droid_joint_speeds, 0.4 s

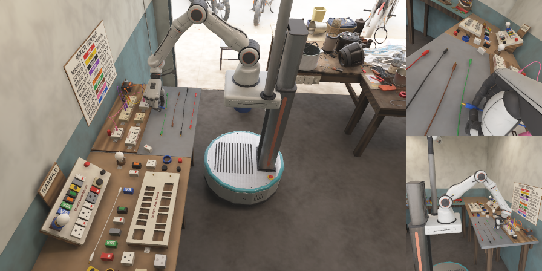R joints 4 47 98 -112 -60 76, 583 106 13, -14 2 -99, 19 98 0, 0, tips 24 52 154, 26 81 157, 9 62 96, -14 58 85, -30 58 77. Torso joints 584. Base. Camera 201 1439 1132, 6 -70 -71, -100 -8 0

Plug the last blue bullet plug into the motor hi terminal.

[0.00, -0.09, 0.02, -0.03, -0.05, 0.08, 1.00, 0.000, 0.000, 0.000, 0.000, 0.000, 0.000, 0.000, 0.003, 0.005, 0.000, 0.001, 0.003, 0.001, -0.001, 0.003, 0.000, 0.000, 0.000, 0.000]
